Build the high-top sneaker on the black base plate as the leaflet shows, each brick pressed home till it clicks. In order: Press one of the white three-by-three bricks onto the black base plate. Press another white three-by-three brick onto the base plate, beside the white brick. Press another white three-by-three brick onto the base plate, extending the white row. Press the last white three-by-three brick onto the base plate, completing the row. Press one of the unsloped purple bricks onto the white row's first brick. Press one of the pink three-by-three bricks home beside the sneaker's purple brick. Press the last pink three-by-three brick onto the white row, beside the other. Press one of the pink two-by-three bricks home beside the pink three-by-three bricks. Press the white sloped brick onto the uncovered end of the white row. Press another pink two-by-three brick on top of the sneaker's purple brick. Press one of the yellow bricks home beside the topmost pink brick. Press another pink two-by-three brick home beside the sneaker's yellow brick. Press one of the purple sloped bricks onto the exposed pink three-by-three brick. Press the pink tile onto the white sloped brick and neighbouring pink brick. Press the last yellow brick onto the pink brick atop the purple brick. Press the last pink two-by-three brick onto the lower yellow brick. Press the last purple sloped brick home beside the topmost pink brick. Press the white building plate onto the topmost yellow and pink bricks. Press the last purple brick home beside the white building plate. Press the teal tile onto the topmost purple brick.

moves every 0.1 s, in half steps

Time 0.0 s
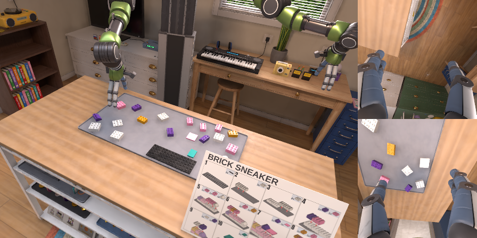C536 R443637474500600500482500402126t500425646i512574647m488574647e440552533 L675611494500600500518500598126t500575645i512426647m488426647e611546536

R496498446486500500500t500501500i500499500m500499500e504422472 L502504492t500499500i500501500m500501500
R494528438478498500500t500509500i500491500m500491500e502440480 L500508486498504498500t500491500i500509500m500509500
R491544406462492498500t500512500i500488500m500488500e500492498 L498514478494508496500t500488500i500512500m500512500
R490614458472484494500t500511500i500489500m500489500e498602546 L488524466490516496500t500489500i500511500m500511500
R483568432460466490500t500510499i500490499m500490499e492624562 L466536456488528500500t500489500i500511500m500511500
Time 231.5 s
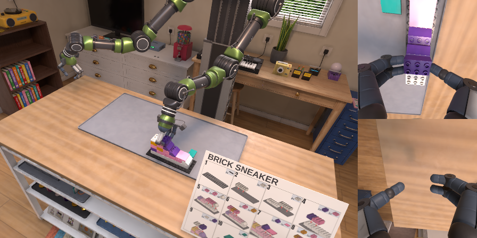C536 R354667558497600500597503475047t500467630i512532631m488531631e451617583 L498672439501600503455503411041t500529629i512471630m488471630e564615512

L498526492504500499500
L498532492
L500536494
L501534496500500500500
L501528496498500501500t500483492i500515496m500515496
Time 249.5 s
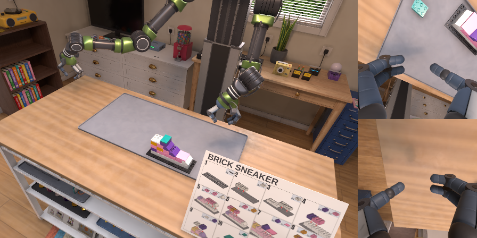C536 R354667558497600500597503475047t500467630i512532631m488531631e451616583 L562652455498600500400498490047t500532629i512468631m488468631e600635527

L644514532501454498500
L633520529501456498500
L602524521501466498500
L570526514501476498500
L537520504
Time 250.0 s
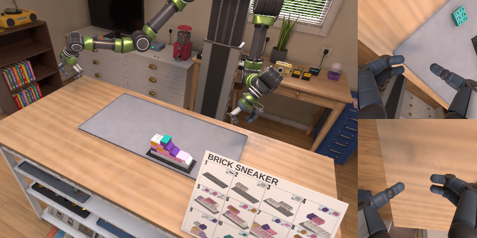C536 R354667558497600500597503475047t500467630i512532631m488531631e451616583 L585656461499600500406499465047t500532629i512468631m488468631e608640540

L516512500501494498500
hold
hold
hold
hold
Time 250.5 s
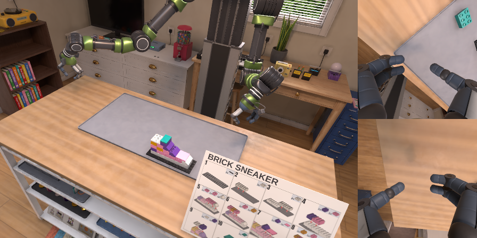C536 R354667558497600501597503475047t500467630i512532631m488531631e451616583 L586656461500600500407500464047t500532629i512468631m488468631e608640541

hold
hold
hold
hold
hold
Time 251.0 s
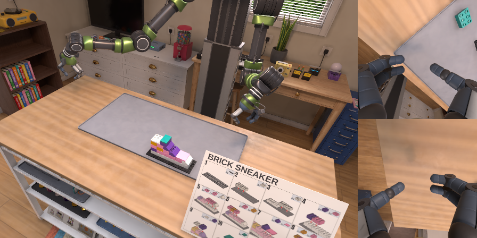C536 R354667558497600501597503475047t500467630i512532631m488531631e451616583 L586656461500600500407500464047t500532629i512468631m488468631e608640541

done
